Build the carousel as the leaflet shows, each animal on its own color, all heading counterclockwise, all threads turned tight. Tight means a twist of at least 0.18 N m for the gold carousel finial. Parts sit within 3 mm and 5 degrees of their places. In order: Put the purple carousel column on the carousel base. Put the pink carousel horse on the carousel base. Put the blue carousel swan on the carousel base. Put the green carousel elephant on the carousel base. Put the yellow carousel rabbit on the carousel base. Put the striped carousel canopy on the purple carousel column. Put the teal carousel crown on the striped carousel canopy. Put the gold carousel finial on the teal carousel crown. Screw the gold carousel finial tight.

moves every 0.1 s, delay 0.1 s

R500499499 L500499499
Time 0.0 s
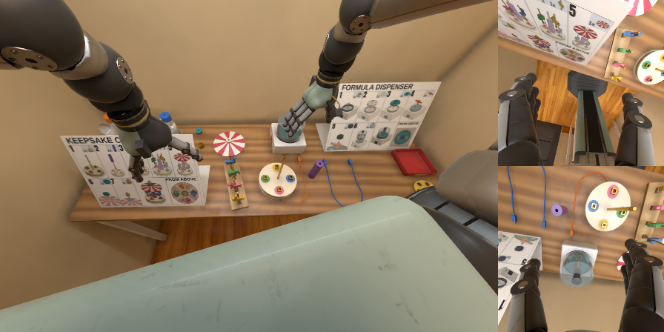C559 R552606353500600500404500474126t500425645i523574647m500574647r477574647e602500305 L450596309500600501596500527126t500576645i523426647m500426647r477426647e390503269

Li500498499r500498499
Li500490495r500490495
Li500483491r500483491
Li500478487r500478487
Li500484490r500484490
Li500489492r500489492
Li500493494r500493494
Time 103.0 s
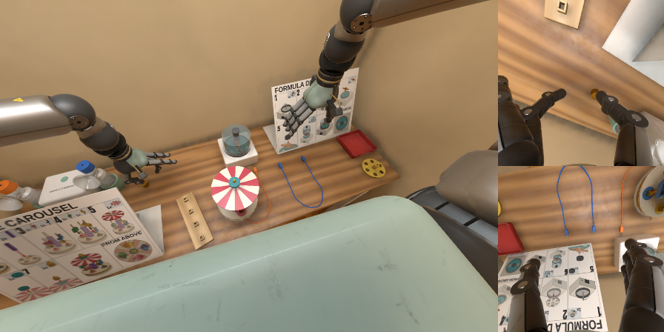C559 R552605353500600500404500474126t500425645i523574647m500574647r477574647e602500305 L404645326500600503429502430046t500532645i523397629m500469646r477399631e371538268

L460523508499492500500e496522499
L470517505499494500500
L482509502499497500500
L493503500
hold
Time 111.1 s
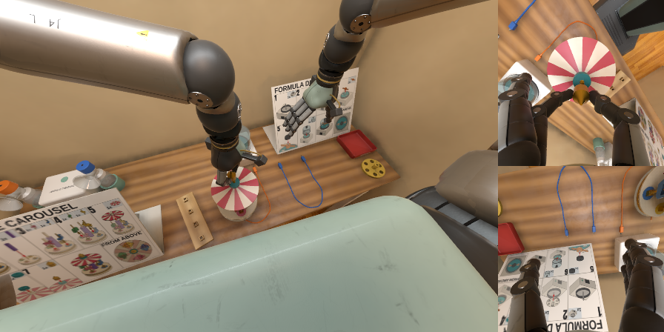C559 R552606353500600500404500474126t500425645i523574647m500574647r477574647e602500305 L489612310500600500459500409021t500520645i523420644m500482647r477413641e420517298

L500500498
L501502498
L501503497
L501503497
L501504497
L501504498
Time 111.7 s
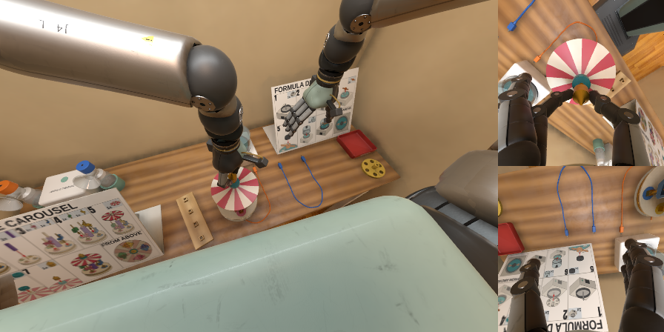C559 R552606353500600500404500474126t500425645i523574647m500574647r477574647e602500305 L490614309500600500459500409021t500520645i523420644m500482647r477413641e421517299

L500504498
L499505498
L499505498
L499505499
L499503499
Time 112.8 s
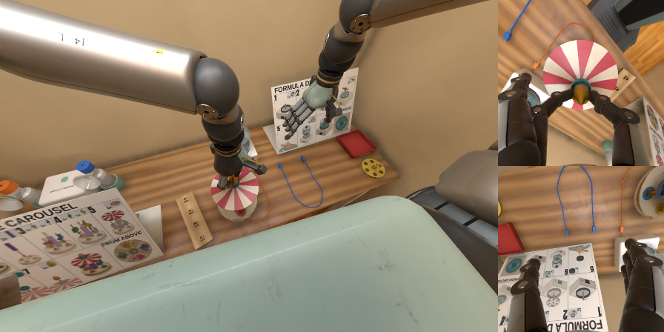C559 R551606353500600500404500474126t500425645i523574647m500574647r477574647e601500305 L490618309500600500443500418019t500519644i523419644m500483646r477412641e422519300

L499499500500544500500i500502501m500541475
L499499500500544500500i500502501
L499499499500544499500
L499499499500545499500
L499500499500545499500
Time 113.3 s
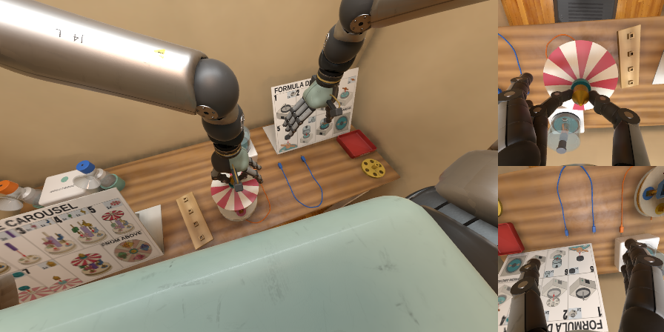C559 R551606353500600500404500474126t500425645i523574647m500574647r477574647e601500305 L490618309500600499400500496018t500519644i523422645m500483646r477415642e423516299

L499500499500545499500
L499499499500545500500
L499499499500543500500
L499500499500543499500
L499500499500545499500
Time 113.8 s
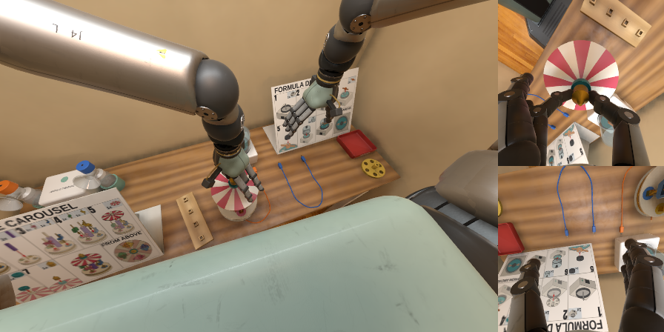C559 R551606353500600500404499474126t500425645i523574647m500574647r477574647e601500305 L490618309500600499430500571018t500518644i523422645m500483646r477415642e424513297

L499500499500544499500
L499500499500544500500
L499500498500544500500
L498500498500545499500
L498500498500545499500
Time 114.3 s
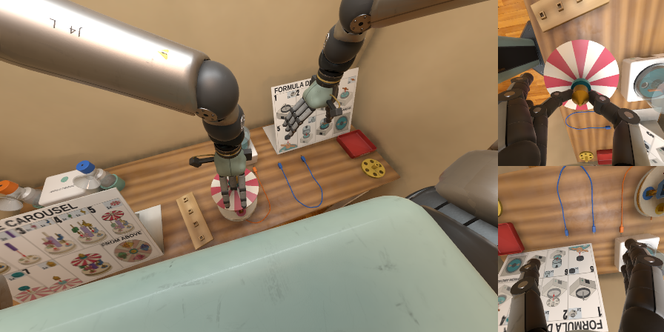C559 R551606353500600500404499474126t500425645i523574647m500574647r477574647e601500305 L490618309499600499497501600018t500518643i523422645m500483646r477415642e426510296

L498500499500544500500
L498500499500544500500
L498500499500545499500
L498500499500545499500
L498500499500544500500
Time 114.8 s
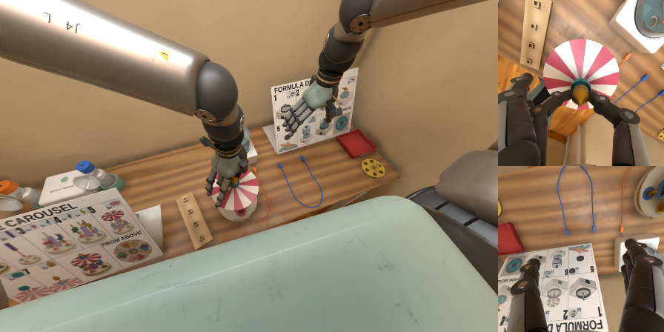C559 R551606353500600500404499474126t500425645i523574647m500574647r477574647e601500305 L490618309500600500578500563018t500518643i523422645m500483646r477415642e427506294

L498500499500545500500
L498500499500545500500
L498500499500544499500
L498500499500543499500
L498500499500544500500t500473487m500542474r500496498
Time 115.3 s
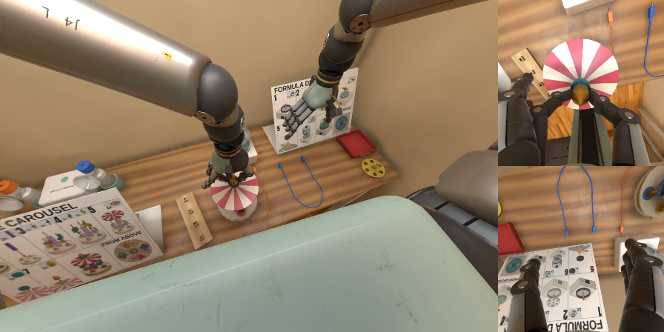C559 R551606353500600500404499474126t500425645i523574647m500574647r477574647e601500305 L490618309500600500599500485018t500518643i523422645m500483646r477415642e430503292

L498500499500545500500
L498500499500543499500
L499500499500543499500
L499500499500541500500r500501500
L499500499500527500500
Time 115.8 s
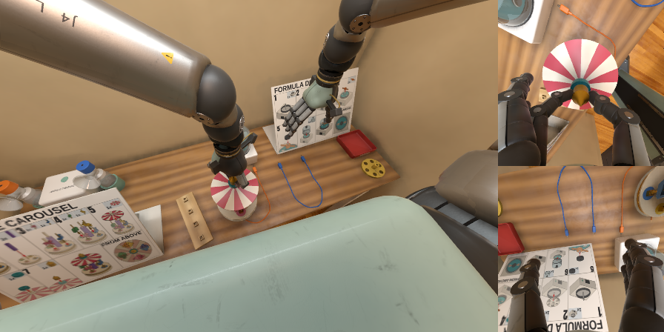C559 R551606353500600500404500474126t500425645i523574647m500574647r477574647e601500305 L490618309500600500563500422018t500519644i523422645m500483646r477412640e432500290

hold
Lr500504502
Lr500505503
Lt500479491m500533482r500504502
Lt500493498m500512496r500499500
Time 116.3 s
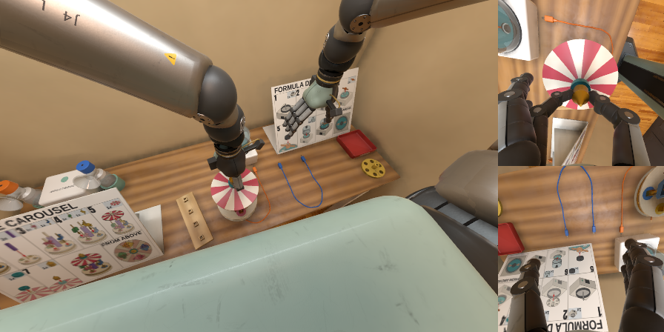C559 R551606353500600500404500474126t500425645i523574647m500574647r477574647e601500305 L490618309499600500542500409018t500519644i523422645m500483646r477415642e434498289

Lt500501500m500500501r500496498
Lm500499500
hold
Lt500500499m500500499
Lt500502500m500498500
Lt500505500i500492496m500494500r500495496
Lt500507501i500486492m500494500r500491494
Li500486492r500490493
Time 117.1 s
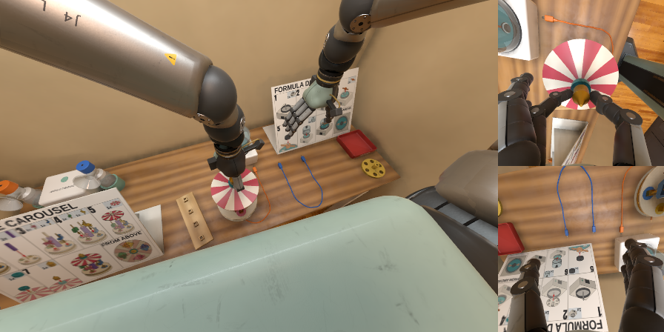C559 R551606353500600500404500474126t500425645i523574647m500574647r477574647e601500305 L490618309499600500543500410026t500523644i523421644m500479646r477413641e434499289

L499499499500497500500t500502501i500487491m500498500r500489492
L499499499501478500500i500490493r500494495
L500499499501456500500i500492494e495507505
L499500499500446500500r500496496
L499500499500445500500i500496497
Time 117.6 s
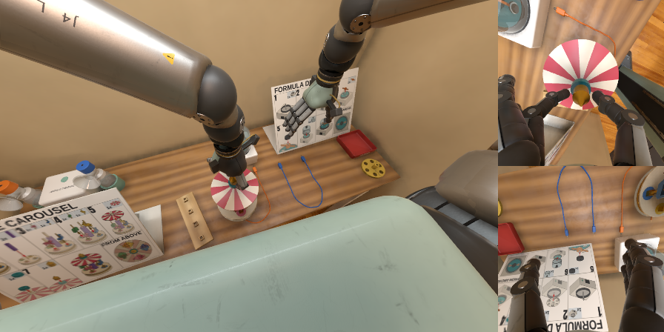C559 R551606353500600500404500474126t500425645i523574647m500574647r477574647e601500305 L490618309500600500570500429034t500527645i523402633m500475646r477401632e432500290

L499500498501444501500i500496497
L499499499501445501500r500496496e496509505
L500499499500445501500i500499499r500496496
L500499499500445501500
L499500498501445500500
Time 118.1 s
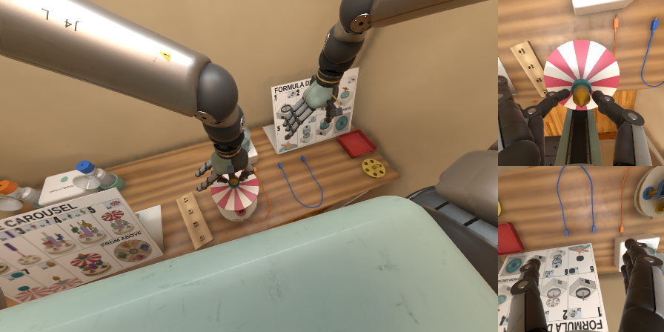C559 R552606353500600500404500474126t500425645i523574647m500574647r477574647e601500305 L490618309499600500597501524034t500527645i523397629m500475646r477401632e428506294

L499500498501446500500e495509505
L499499498500445501500
L499499499500443501500
L500500499500445500500r500496496
L499500499500444500500e495511504
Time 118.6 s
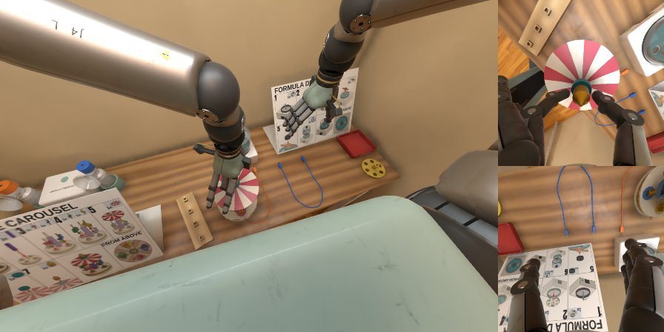C559 R551606353500600500404500474126t500425645i523574647m500574647r477574647e601500305 L490618309499600500517501598034t500527645i523397629m500475646r477401633e424513298

L499499499501445501500
L499499499501444501500
L500499499500445500500r500496496
L499500498500445500500e496510504
L499499499500444501500
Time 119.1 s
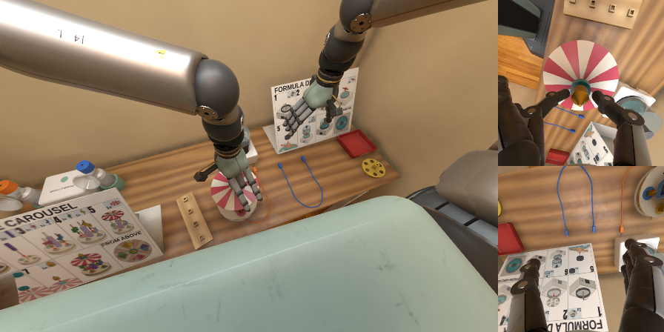C559 R552605353500600500404500474126t500425645i523574647m500574647r477574647e601500305 L490618309500600499432500573034t500527645i523397629m500475646r477402633e422518299

L499499499500445500500e498506502
L499499499500445500500r500496496e500497498
L499500498500444500500
L499499498500444501500e498506502
L499499499500444501500e500500500
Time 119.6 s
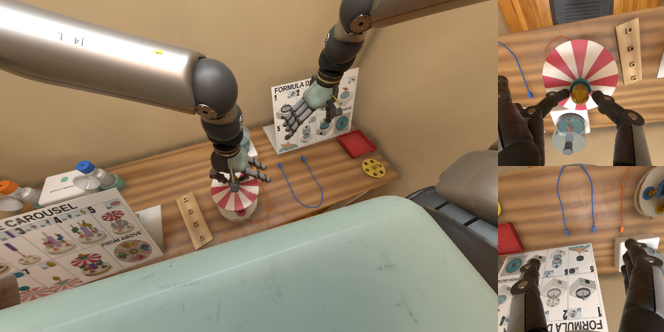C559 R552606353500600500404500474126t500425645i523574647m500574647r477574647e601500305 L490618309500600499402500478034t500527645i523397629m500475646r477402633e421520300

L500500499501445500500r500496496e501495498
L500500498501449500500r500494494
L499499498500468500500
L499499499500488500500
L499499499500498500500r500496496
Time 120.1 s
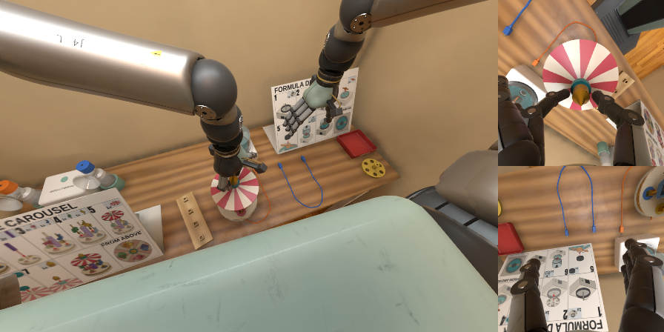C559 R552605353500600500404500474126t500425645i523574647m500574647r477574647e601500305 L490618309500600500458500409034t500527645i523397629m500475646r477401632e421520300

hold
Lt500498500m500501500
Lt500494500m500505500
Lt500491500m500508500
Lt500490500m500511500r500496496
Lt500495500m500505500
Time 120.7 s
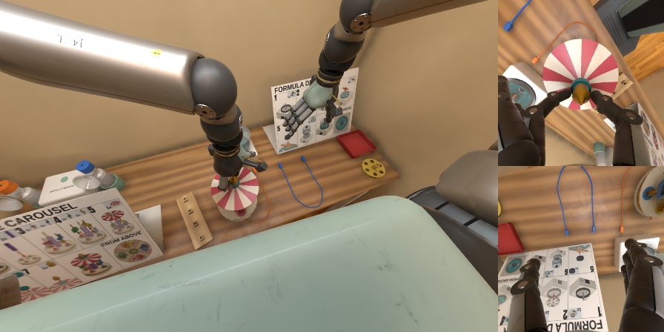C559 R552606353500600500404500474126t500425645i523574647m500574647r477574647e602500305 L490618309500600500458500409027t500523645i523397629m500478646r477402633e421520300

Lt500499499m500501499
Lt500488495i500503503m500517493r500497498
Lt500478490i500506505m500532484r500501500
L500500499500503500500t500471485m500540475r500504503
L500499499500518500500i500506505m500540475r500506505
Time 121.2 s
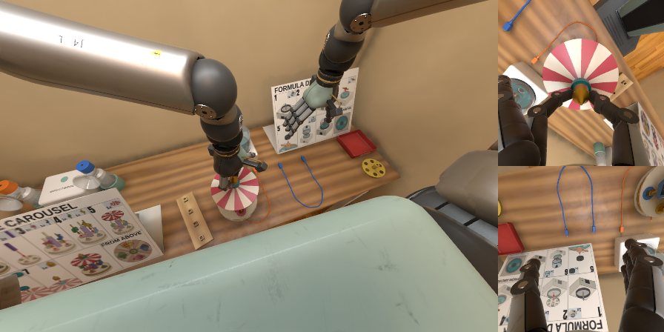C559 R552606353500600500404500474126t500425645i523574647m500574647r477574647e602500305 L490618309500600500457500410018t500519645i523402633m500483646r477403634e421520300

L500499499500535499500t500471485i500506505m500540475r500507505
L500499498500543499500i500507505r500507505
L499498498501545500500i500507505r500506504
L499498498501544500500i500507504r500507504
L499499498500544500500i500507504m500541475
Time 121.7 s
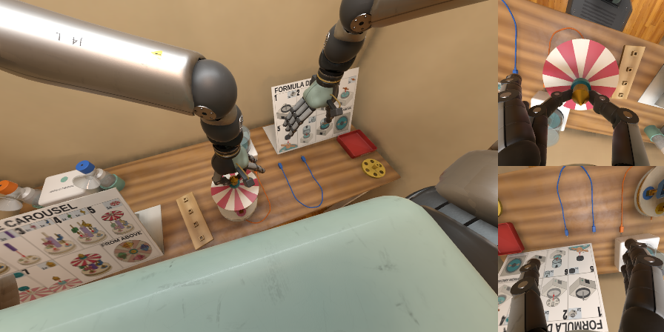C560 R552606353500600500404500474126t500425645i523574647m500574647r477574647e602500305 L490618309500600500410500456017t500518644i523410639m500483646r477411640e422518299

L499498498500544500500i500507504r500505503
L499498498500544500500i500507504r500505502
L498498498500544500500
L498498498500544500500
L498498498500545500500i500502501r500504502
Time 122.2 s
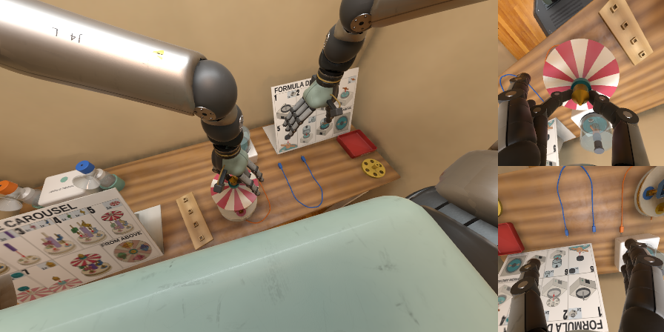C560 R551606353500600500404499474126t500425645i523574647m500574647r477574647e601500305 L490618309500600500407500537017t500518644i523419644m500483646r477419644e423515298

L498498498500544500500
L498498498500545500500
L498498498500544500500
L498498499501544500500
L498498499501544499500
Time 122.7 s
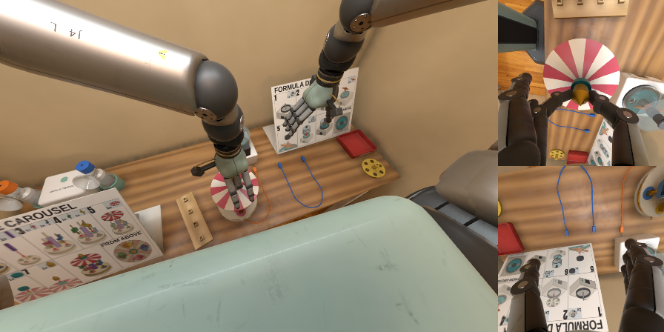C559 R551606353500600500404499474126t500425645i523574647m500574647r477574647e601500305 L490618309500600500473500596017t500518644i523420645m500483646r477422645e425512297

L498498499500544499500
L498498499500544500500
L498498500501544500500
L498498500501545500500
L498498500501545500500
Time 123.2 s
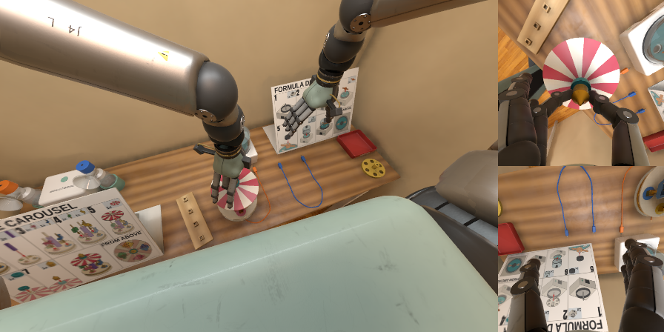C559 R551606353500600500404500474126t500425645i523574647m500574647r477574647e601500305 L490618309500600499546500589017t500518644i523420645m500483646r477423645e426509296

L499498500501544499500
L499498500501543499500
L499498500501544499500
L499498501501545500500
L499498501501543500500
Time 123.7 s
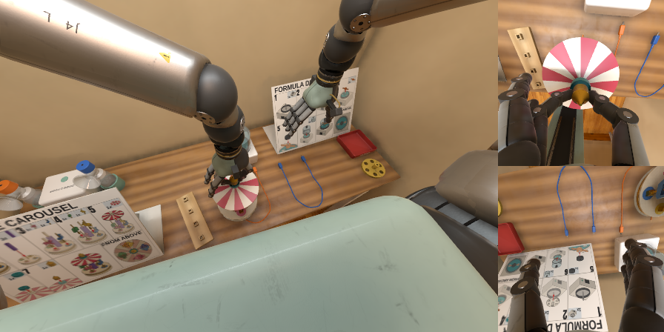C559 R552606353500600500404500474126t500425645i523574647m500574647r477574647e601500305 L490618309500600500598500517017t500518644i523420645m500483646r477423645e429505293

L500498500500544499500
L500498500500544499500
L500498500501544499500
L500498500501545499500
L501498500500544499500
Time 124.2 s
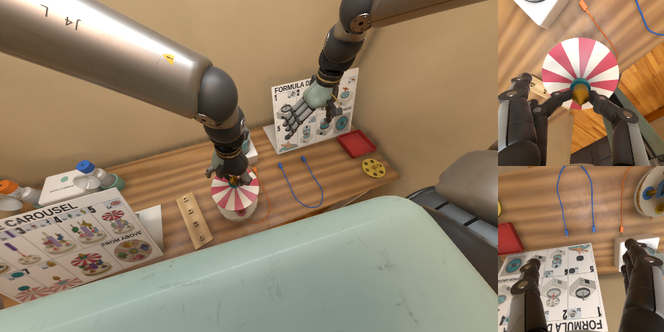C559 R552606353500600500404500474126t500425645i523574647m500574647r477574647e602500305 L490618308500600500584500446017t500518644i523420645m500483646r477423645e431502291

L501498500500544499500
L501497500500534499500
L501498499500516499500
L501498499500505499500
hold
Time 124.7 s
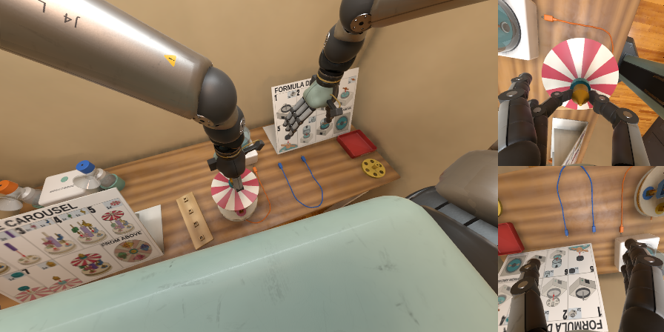C559 R552606353500600500404500474126t500425645i523574647m500574647r477574647e602500305 L490618308500600500542500409017t500518644i523420645m500483646r477423645e434499289

hold
L500499499500500500500
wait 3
Lt500482492m500527487
Lt500497499m500505499
Lt500501500m500500501
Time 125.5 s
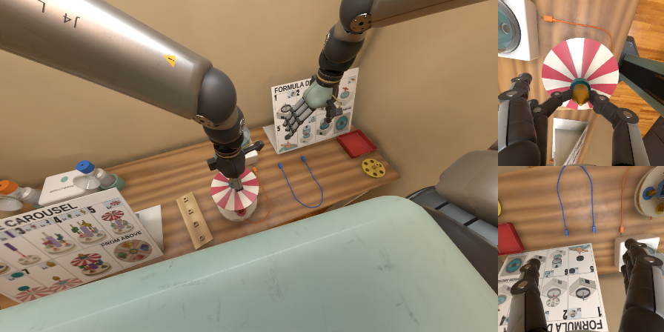C559 R552606353500600500404500474126t500425645i523574647m500574647r477574647e602500305 L490618309499600500541500409020t500519645i523420645m500482646r477423645e434499289

Lm500499500
Lt500501500
Lm500500499
Lt500504499m500497499
Lt500507500i500490494m500495500r500489494
Lt500507500i500486492m500494500r500484491
Lt500504500i500486492m500497500r500480488
L499499498500491500500t500502500i500488491m500499500r500485490
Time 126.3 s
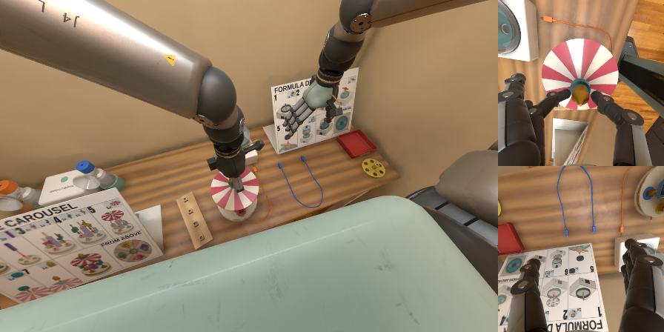C559 R551606353500600500404500474126t500425645i523574647m500574647r477574647e601500305 L490618309500600500541500409033t500526645i523410639m500475646r477412640e433499289

L500498499501469500500i500491492r500490492
L501498499501451500500i500492493r500495495
L500499499500445500500i500492493r500497497
L499499499500445500500r500497498e495510506
L500499499500444501500i500496496r500498498
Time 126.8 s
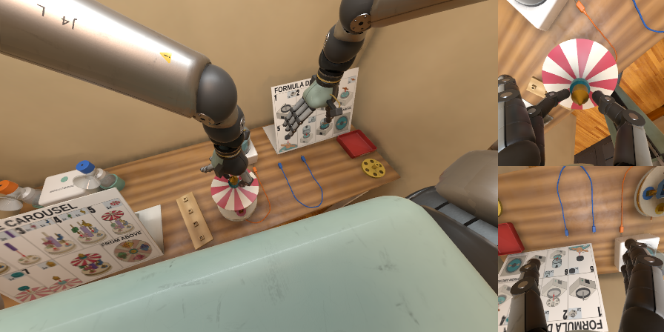C559 R551606353500600500404500474126t500425645i523574647m500574647r477574647e601500305 L490618309500600500591500459034t500527645i523401632m500475646r477402633e430502292

L500499499500445501500i500496497r500496496
L500499499501444500500
L499500499501444501500e495510506
L499500499500445501500i500499499
L500499499500445500500
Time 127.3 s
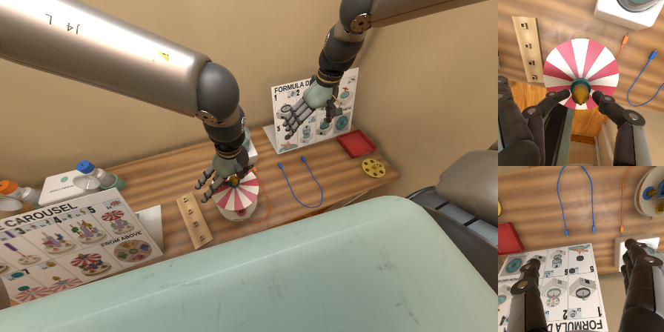C559 R552606353500600500404500474126t500425645i523574647m500574647r477574647e602500305 L490618309499600500582501558034t500527645i523397629m500475646r477398629e427508295

L500499499500444500500e495510505
L499499499500444501500
L499499498500445501500
L499500498501445501500
L499500499501445501500e497510504
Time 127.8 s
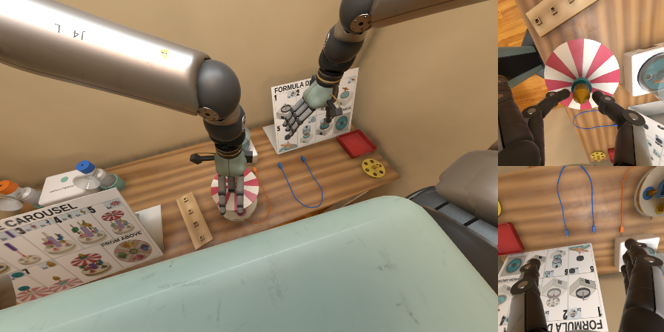C559 R552606353500600500404500474126t500425645i523574647m500574647r477574647e601500305 L490618309499600500481500598034t500527645i523397629m500475646r477397629e424515298

L500499499500443500500
L500499499500444500500
L499499499500444500500e497510504
L499499499500444500500e499500500
L499499499500444501500e501496499
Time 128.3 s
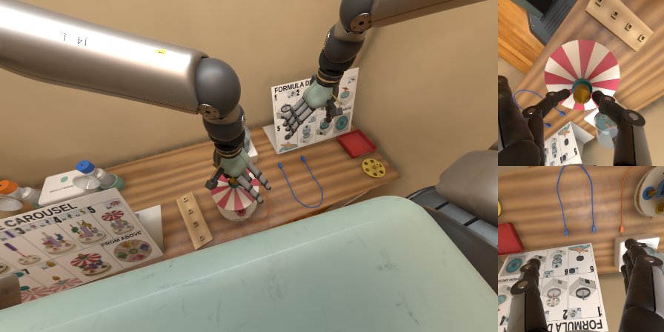C559 R552606353500600500404500474126t500425645i523574647m500574647r477574647e602500305 L490618309500600499409500542034t500527645i523397629m500475646r477397629e422520300

L499499499500445501500
L500499499500444500500e497508502
L499500499500444500500e500499499
L499500498500444500500e501496498
L500499498501445501500
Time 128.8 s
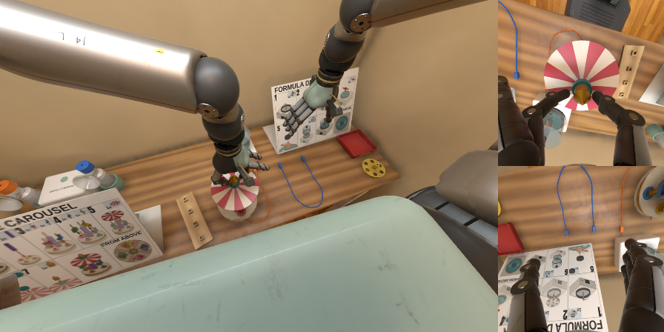C559 R552606353500600500404500474126t500425645i523574647m500574647r477574647e602500305 L490618309500600499418500442034t500527645i523397629m500475646r477397629e422519300

L500499499501454500500
L499499499500475500500
hold
L499499499500499500500
hold
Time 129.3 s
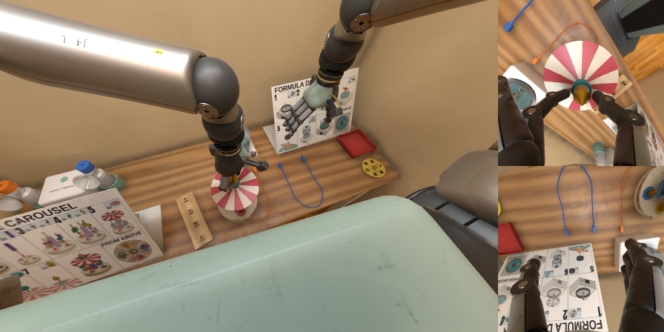C559 R552605353500600500404500474126t500425645i523574647m500574647r477574647e602500305 L490618309500600500459500409034t500527645i523397629m500475646r477397629e421521300

hold
Lt500498500m500502500
Lt500495500m500506500
L498499498t500491500m500509500
Lt500489500m500510500
Lt500495499i500502501m500508498r500501501
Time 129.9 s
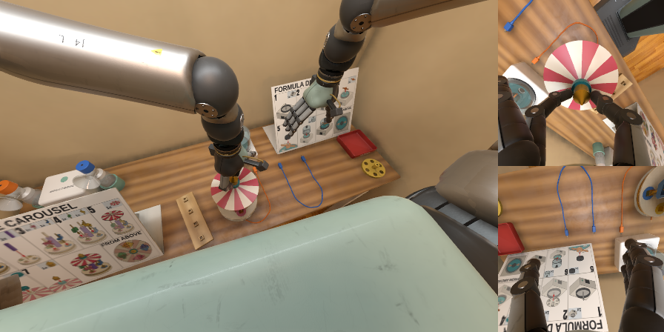C559 R552605353500600500404500474126t500425645i523574647m500574647r477574647e601500305 L490617309500600500459500409024t500522645i523397629m500481646r477397629e421521300

Lt500486494i500505504m500522490r500504503
Lt500476487i500506505m500537478r500506505
Lt500473486i500506505m500540475r500506505
Lt500471486i500506505m500541475r500506505
Lt500472486i500506505r500506505
